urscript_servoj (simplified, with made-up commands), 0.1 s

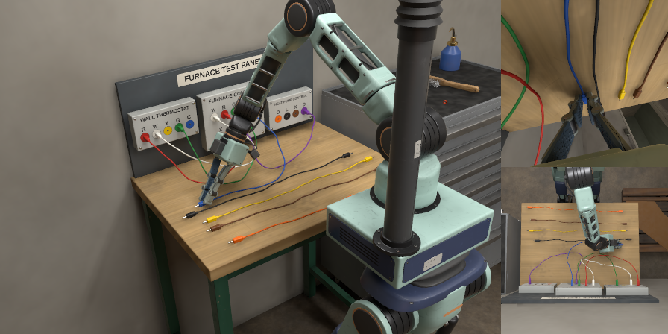R joints -7 50 6 98 51 40 -126, 519 262 23, -4 57 -82, -100 -7 0, 11. Torso joints 408. Base. Camera -622 742 785, 77 -42 -48, -51 -86 -6
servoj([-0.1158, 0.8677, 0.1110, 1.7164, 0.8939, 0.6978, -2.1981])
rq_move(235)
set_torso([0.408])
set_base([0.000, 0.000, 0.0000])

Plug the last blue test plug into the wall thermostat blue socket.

servoj([-0.1141, 0.8375, 0.1129, 1.7376, 0.8983, 0.6944, -2.1815])
rq_move(254)
